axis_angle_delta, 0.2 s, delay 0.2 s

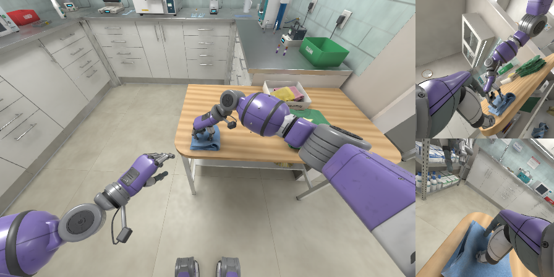R 544 20 828, 1 0 -100, 6 100 0, 23, tips 15 21 124, 15 74 125, 6 43 75, -10 40 66. L 371 129 903, 58 -41 -71, -58 40 -71, 32, tips 15 -15 124, 15 -79 126, 6 -44 74, -10 -40 66. Base. Head 0 52. Camera 160 0 1310, 62 0 -78, 0 -100 0

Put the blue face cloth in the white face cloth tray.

right position: -1.3 -0.4 -0.3; rotation: -0.02 0.99 -0.10 0.2; gripper: 2.4; thumb: 0.2 -0.2 0.1; index: 0.0 -0.1 0.1; middle: 0.0 0.1 0.0; ring: 0.0 0.0 0.0
left position: 0.0 0.0 0.0; gripper: 3.2; thumb: 0.0 0.0 0.0; index: 0.0 0.0 0.0; middle: 0.0 0.1 -0.1; ring: 0.0 0.0 -0.1
base: 0.0 0.0 0.0
